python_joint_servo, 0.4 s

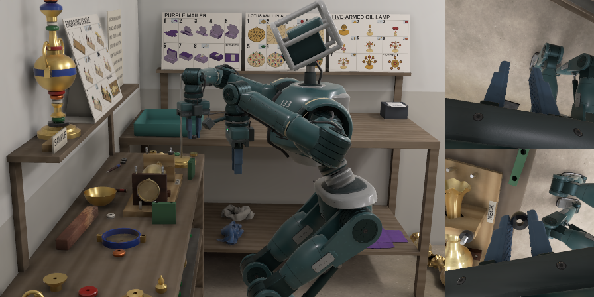R joints 107 52 -91 116 -75 97 137, 391 -198 925, -1 0 -100, -95 -31 1, 21. L joints 107 78 -82 126 -71 109 -129, 320 321 952, -1 0 -100, 0 -100 0, 26. Torso joints 257. Base. Camera 581 1872 1420, -14 -96 -25, -99 14 1
right.servo_j([1.870, 0.900, -1.586, 2.020, -1.301, 1.691, 2.388])
right.gripper.move(0.021)
left.servo_j([1.876, 1.362, -1.423, 2.191, -1.238, 1.898, -2.252])
left.gripper.move(0.026)
torso.move(0.257)
base.move(0.000, 0.000, 0.000)

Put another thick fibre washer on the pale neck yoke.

right.servo_j([1.870, 0.904, -1.586, 2.023, -1.301, 1.690, 2.387])
right.gripper.move(0.000)
left.servo_j([1.877, 1.361, -1.423, 2.193, -1.237, 1.899, -2.249])
base.move(0.004, 0.050, 0.074)
